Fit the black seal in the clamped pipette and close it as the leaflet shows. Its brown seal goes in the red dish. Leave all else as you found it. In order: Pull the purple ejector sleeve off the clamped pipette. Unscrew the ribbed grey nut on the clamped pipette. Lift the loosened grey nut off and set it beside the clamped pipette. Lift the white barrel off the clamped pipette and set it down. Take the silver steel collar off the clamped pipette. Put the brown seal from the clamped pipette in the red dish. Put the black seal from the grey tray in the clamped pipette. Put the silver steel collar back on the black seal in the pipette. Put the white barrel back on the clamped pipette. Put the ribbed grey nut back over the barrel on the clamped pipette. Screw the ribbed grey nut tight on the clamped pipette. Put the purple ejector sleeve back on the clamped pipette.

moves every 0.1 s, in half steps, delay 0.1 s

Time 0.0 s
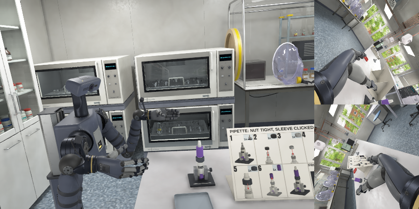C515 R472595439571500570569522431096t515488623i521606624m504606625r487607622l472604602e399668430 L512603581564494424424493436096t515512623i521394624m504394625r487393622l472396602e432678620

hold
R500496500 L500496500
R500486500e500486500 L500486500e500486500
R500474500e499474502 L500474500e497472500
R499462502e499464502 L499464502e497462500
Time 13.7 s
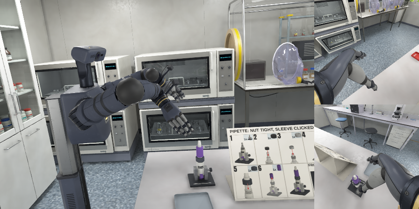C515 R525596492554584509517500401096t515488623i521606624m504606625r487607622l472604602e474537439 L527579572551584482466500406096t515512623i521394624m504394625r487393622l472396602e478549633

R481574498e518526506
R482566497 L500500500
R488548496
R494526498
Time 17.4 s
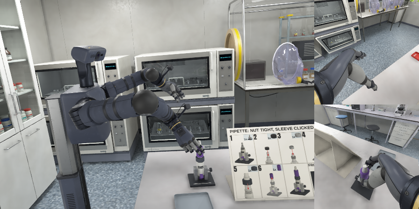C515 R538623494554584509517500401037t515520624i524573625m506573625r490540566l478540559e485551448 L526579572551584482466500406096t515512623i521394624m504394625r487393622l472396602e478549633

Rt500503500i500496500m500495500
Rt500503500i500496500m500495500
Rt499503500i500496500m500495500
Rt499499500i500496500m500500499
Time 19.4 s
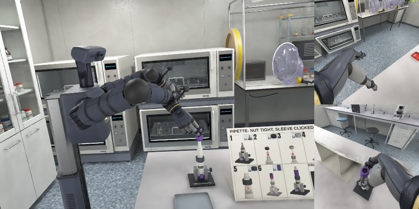C515 R538601494554584509517500401024t516526624i523566625m507565625r490541557l478541551e480540445 L526579572551584482466500406096t515512623i521394624m504394625r487393622l472396602e478549633

Rr499502499
R502498514
R507496540
R513510565500494500500
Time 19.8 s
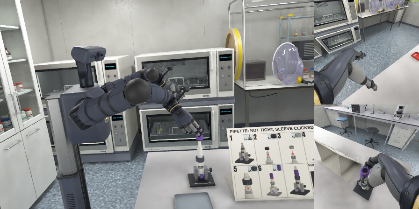C515 R539601496554584509517500401024t516526624i524566625m507565625r490543556l478542551e482540449 L526579571551584482466500406096t515512623i521394624m504394625r487393622l472396602e478549633

R519536577499484502500
R519556577498474503500t501520494i499490497m499490496
R517568570499466504500t501521494i499489497
R514576564499464504500t502524492i498488496m499488495e522528534
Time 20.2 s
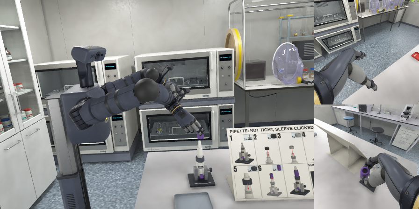C515 R542608511551585514528499404024t516526624i524566625m506565625r490543556l478542551e487543458 L527579572551584482466500406096t515512623i521394624m504394625r487393622l472396602e478549633

R512578557499464504500t502525491i498487496e520534530
R512582554499468502500e521546529
R511590548499476502500t502525492e520548533
R510594540499482502500
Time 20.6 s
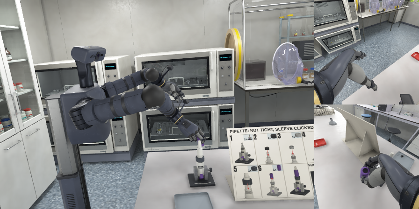C515 R545626525544586525551499414024t516527624i524566625m506565625r490543556l478542551e493551465 L526579571551584482466500406096t515512623i521394624m504394625r487393622l472396602e478549633

R509594532500484500500
R504588521502488501500
R502574511502492501500
R499556504
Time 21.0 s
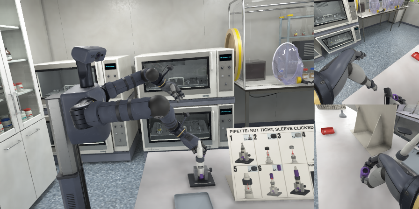C515 R547646532539587530561500421024t515527624i524566625m506565625r490543556l478542551e496563473 L527579572551584482466500406096t515512623i521394624m504394625r487393622l472396602e478549633

R499536502t502521493i498489497m500489496
R500518500t501519494i498490497m500490496
R500506500t501517496i498491498m500492497
hold
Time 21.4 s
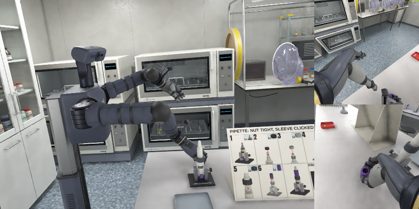C515 R547655533539587531562500422024t515526624i524566625m506565625r490543556l478542551e497569475 L527579572551584482466500406096t515512623i521394624m504394625r487393622l472396602e478549633

hold
hold
Rt500509498i500495499m500496499
Rt500500499i500500499m500499500
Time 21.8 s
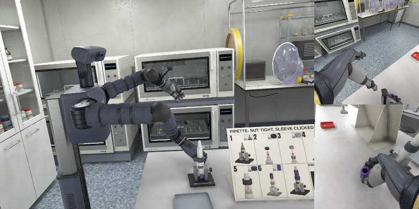C515 R547655533539587531562500422025t515526624i523566625m506565625r490543556l478542551e497569475 L526579572551584482466500406096t515512623i521394624m504394625r487393622l472396602e478549633

Rt500499500i500502500m500501500
Rt500498500i500503500m500503500
Rt500497500i500504500m500504499
Rt500493500i500508500m500509500r500499502l500499501
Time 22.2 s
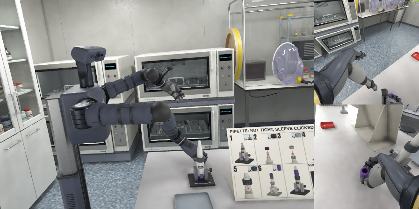C515 R547655533539587531562500422031t515523624i524570625m506568625r490543556l478542551e497569475 L526579572551584482466500406096t515512623i521394624m504394625r487393622l472396602e478549633

Rt500488500i500512500m500514500r501497503l501497503
Rt500491500r500498506l500499504
Rm501507500r500499504l501499503
Rl500501504
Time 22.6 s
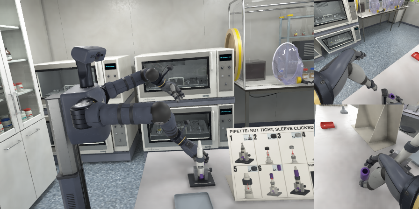C515 R547655533539587531562500422053t515513624i524581625m506581625r490540560l478540554e497569475 L526579572551584482466500406096t515512623i521394624m504394625r487393622l472396602e478549633

Rr500500502l501499504
Rr500500502l501499504
R489494492r500500502
R470482477r500500502l500500501
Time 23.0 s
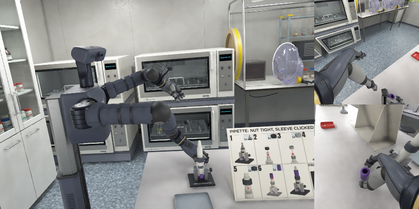C515 R547655533539587531562500422055t515512624i524581625m507582625r490540563l479539559e497569475 L527579572551584482466500406096t515512623i521394624m504394625r487393622l472396602e478549633

R457472467500506500500r500500502
R454470468500512500500r500500502
R456474472499522502500
R461476478499532502500
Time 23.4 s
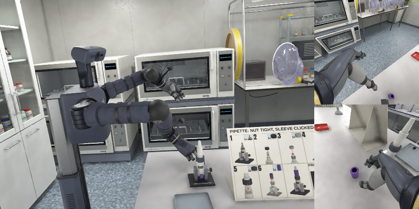C515 R536649525541587527555500416055t515512624i524581625m507582625r490540566l478539559e495565468 L526579571551584482466500406096t515512623i521394624m504394625r487393622l472396602e478549633

R465476483500536500500
R465478483499536502500e503494512
R465478483499538502500e504494515
R469478481500538500500
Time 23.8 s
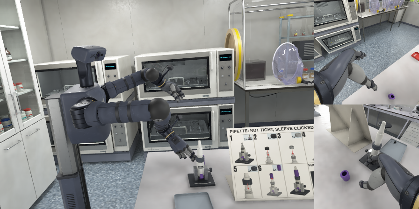C515 R530644521546587516533500406055t515512624i524581625m507582625r490540566l478539559e495564470 L527579572551584482466500406096t515512623i521394624m504394625r487393622l472396602e478549633

R475478481500538500500
R480478480500538503500
R487478478500536503500e500478513
R493478477499536502500e500468513
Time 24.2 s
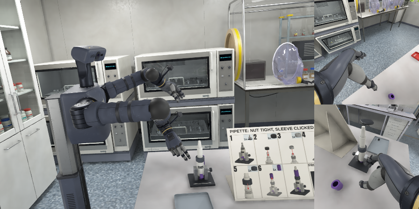C515 R524638516548588501501501400055t515512624i524581625m507582625r490540566l478539559e496562472 L527579572551584482466500406096t515512623i521394624m504394625r487393622l472396602e478549633

R497476478499536502500e499464512
R504476475500538500500e497466510
R509476474500538500500e496464512
R512478474500536503500e496474505
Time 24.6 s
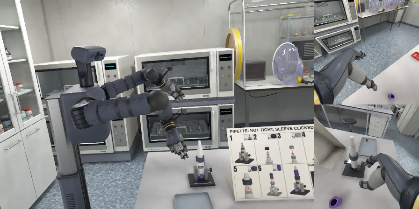C515 R524634510547588489476500403055t515512624i524581625m507582625r490540566l478539559e496557474 L526579572551584482466500406096t515512623i521394624m504394625r487393622l472396602e478549633

R513478472500536503500e496486495
R515478471500536500500
R514480475500532500500
R509484482500524500500e498492499
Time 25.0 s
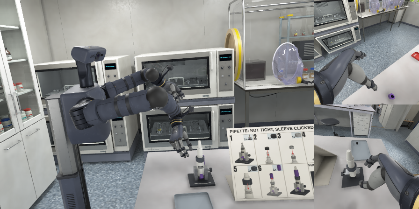C515 R527629504541588477451501413055t515512624i524581625m507582625r490540566l478539559e495553474 L526579572551584482466500406096t515512623i521394624m504394625r487393622l472396602e478549633

R506490489499514502500e499492504
R502496497500506500500e499494504
hold
hold
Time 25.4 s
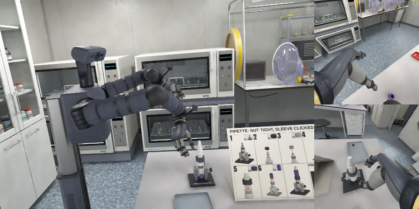C515 R528627502539588474443500418055t515512624i524581625m507582625r490540566l478539559e495552474 L526579572551584482466500406096t515512623i521394624m504394625r487393622l472396602e478549633

hold
R518508486t500503500i500499500m500499500
R534518475t501512499i500494500m500494499r500500499l500500499
R537520475t500503500i500498500m500498500r500500501l501500500
R534516478500498500500t500513499i499493500m500493499r500500498l501500499
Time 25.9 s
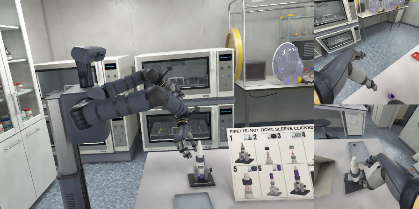C515 R533630498538588473443500418045t516518624i524578625m507579625r490540565l478539559e495554473 L526579572551584482466500406096t515512623i521394624m504394625r487393622l472396602e478549633

R529512482t499496500i500501500m500500501r500500501l500500501
R522510484498502499500
R512506491498508499500r500500501l500500501
R504502498500516500500t500497501m500501500
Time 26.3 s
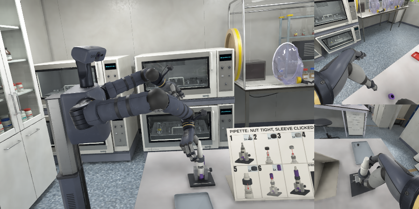C515 R538632495538588473443500418044t515518624i523577625m507577625r490540566l478539560e495556473 L526579572551584482466500406096t515512623i521394624m504394625r487393622l472396602e478549633

R503500502500530500500
R502500504500538500500
R500500503500526500500
hold
